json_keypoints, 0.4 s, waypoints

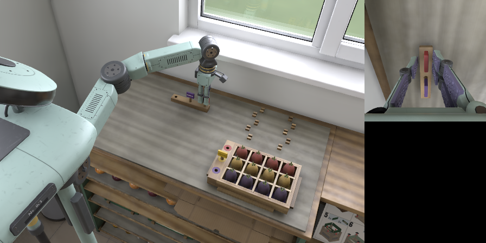R 814 -224 77, 0 0 -100, -100 0 0, 29. Base. Camera -210 -618 1014, 64 31 -70, 44 -90 0
{"arm": {"points": [814.7, -224.7, 196.5, 838.9, -224.2, 76.5, 790.1, -224.2, 76.6]}, "base": [0.0, 0.0, 0.000]}

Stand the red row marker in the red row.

{"arm": {"points": [814.6, -224.8, 196.7, 824.4, -224.3, 76.7, 804.3, -224.4, 76.7]}}
